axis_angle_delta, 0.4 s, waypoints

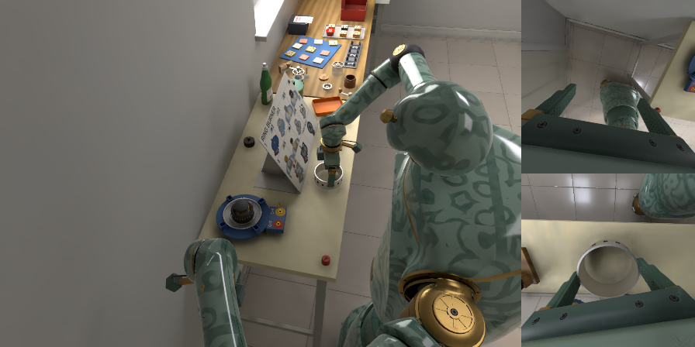R 317 -433 42, 0 1 -100, -26 97 1, 98. L 449 226 288, 0 0 -100, 0 -100 0, 110. Base. Camera 233 536 1102, 22 -64 -74, -96 -25 -7

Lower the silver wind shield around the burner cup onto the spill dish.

right position: 0.6 1.3 7.5; rotation: -0.03 -0.16 -0.99 0.8; gripper: 8.8
left position: 0.0 0.0 0.0
base: 0.0 0.0 0.0
